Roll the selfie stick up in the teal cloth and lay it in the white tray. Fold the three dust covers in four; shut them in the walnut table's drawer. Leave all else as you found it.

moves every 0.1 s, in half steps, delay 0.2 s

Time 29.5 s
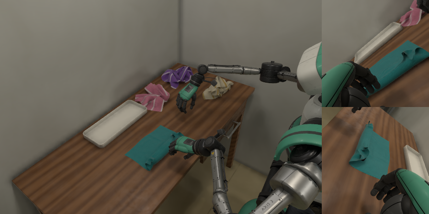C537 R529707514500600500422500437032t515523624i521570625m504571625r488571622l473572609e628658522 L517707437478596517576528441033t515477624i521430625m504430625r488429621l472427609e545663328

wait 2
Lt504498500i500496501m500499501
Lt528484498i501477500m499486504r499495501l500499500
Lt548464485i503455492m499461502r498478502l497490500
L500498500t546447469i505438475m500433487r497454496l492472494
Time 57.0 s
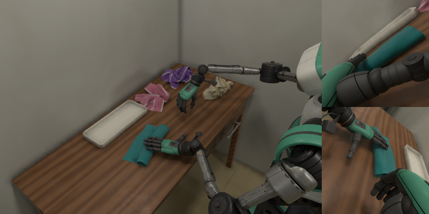C537 R529707515500600500422500437032t515523624i521570625m504571625r488571622l473572609e628659522 L495736463460590518582544463096t622498532i526356597m504347602r482355598l460377585e549689362

L499506502
L497506501
L498506499
hold
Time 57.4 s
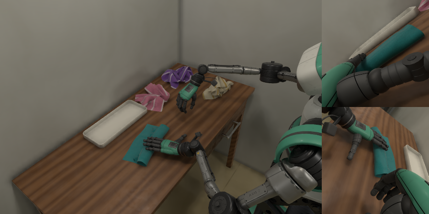C537 R529707515500600500422500437032t515523624i521570625m504571625r488571622l473572609e628659522 L495737463459590518582545463096t622498532i526356596m504347602r482355598l460376584e550690362

L500506500
hold
L498506499
L498506499
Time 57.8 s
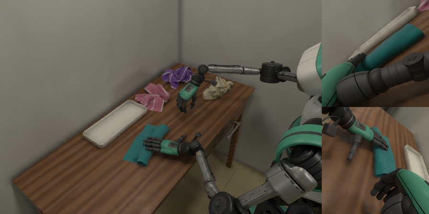C537 R529707514500600500422500437032t515523624i521570625m504571625r488571622l473572609e628659522 L494738463459589518581545463096t622498532i526355596m504347602r482355598l460376583e550690362

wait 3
L500506500
hold
L497508501
L495508502
L492506502
L492506502
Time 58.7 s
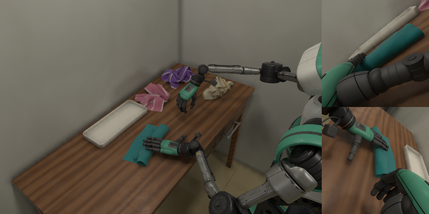C537 R529707514500600500422500437032t515523624i521570625m504571625r488571622l473572609e628659522 L494738464459589518581545464096t622498532i526355595m504347602r482355597l460375583e550690363

L492506502
L492506502
L492504502
L492504502
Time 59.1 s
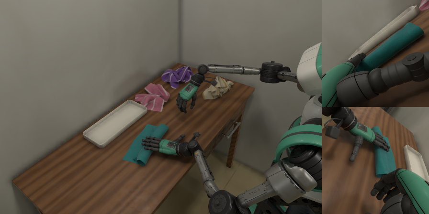C537 R529707514500600500422500437032t515523624i521570625m504571625r488571622l473572609e628659522 L493738464458589518581545463096t622498532i526355596m504347602r482355598l460375583e550690364

L492506502
L492504502
L492504502500500496500
L491504504
